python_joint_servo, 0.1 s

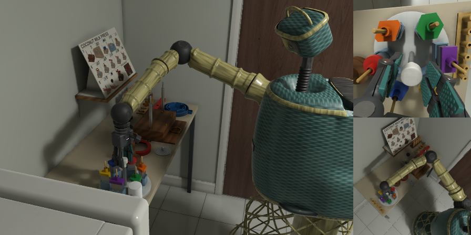R joints 110 21 65 96 107 71 -81, 752 30 152, 1 0 -100, 52 85 0, 44. Torso joints 582. Camera 426 1236 1005, 7 -89 -46, -100 -9 2
arm.servo_j([1.924, 0.371, 1.127, 1.672, 1.876, 1.243, -1.416])
arm.gripper.move(0.044)
torso.move(0.582)

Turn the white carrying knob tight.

arm.servo_j([1.921, 0.373, 1.132, 1.672, 1.874, 1.245, -1.768])
